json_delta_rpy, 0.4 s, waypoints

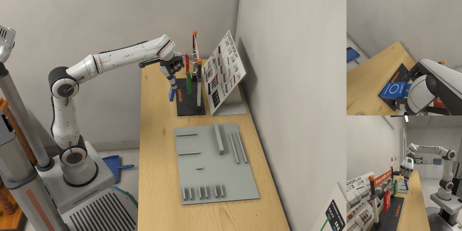R 608 -36 217, 18 -21 -96, 50 86 -9, 33, tips 21 29 176, 22 102 178, 9 64 89, -14 60 80, -31 60 72. Base. Camera -112 -1056 1168, 42 60 -68, 80 -60 -3

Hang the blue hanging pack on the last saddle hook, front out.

{"arm": {"position": {"x": 70.9, "y": 97.5, "z": 7.1}, "rotation": {"roll": -1.7, "pitch": -11.2, "yaw": -3.4}, "grip": 0.13, "thumb": {"thumb_x": 0.4, "thumb_y": 10.3, "thumb_z": -1.7}, "index": {"index_x": 1.0, "index_y": -9.9, "index_z": -1.7}, "middle": {"middle_x": 0.0, "middle_y": -0.6, "middle_z": 0.3}, "ring": {"ring_x": -0.4, "ring_y": -0.4, "ring_z": -0.1}, "little": {"little_x": 0.5, "little_y": 0.0, "little_z": 0.1}}, "base": {"forward": -0.2, "left": 0.2, "turn_left": 0.0}}
